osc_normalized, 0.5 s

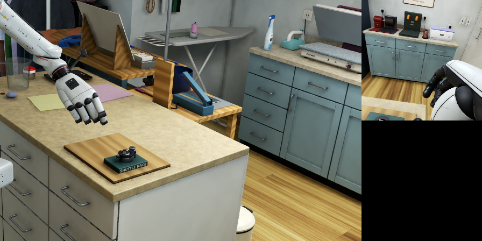R 431 -264 196, 33 -33 -89, -55 -83 11, 29, tips 23 31 156, 23 102 158, 9 62 105, -14 57 94, -30 56 84. Base. Camera -927 -1169 862, 85 38 -36, 44 -89 10

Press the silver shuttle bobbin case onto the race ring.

[-0.023, 0.017, 0.006, -0.020, -0.027, -0.006, 0.56, 0.000, 0.000, 0.000, 0.000, 0.000, 0.000, 0.000, 0.000, 0.000, 0.000, 0.000, 0.000, 0.000, 0.000, 0.000, 0.000, 0.000, 0.000]
